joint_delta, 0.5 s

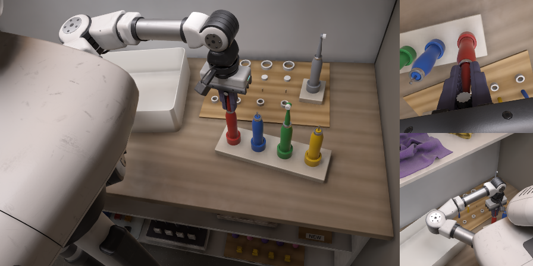R joints -43 94 78 131 79 96 91, 564 -139 177, 0 -1 -100, 0 100 -1, 12. Torso joints 641. Base. Camera 52 -391 800, 51 36 -78, 40 -90 -16

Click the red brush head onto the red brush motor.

R500496508500508496501514 B500500500
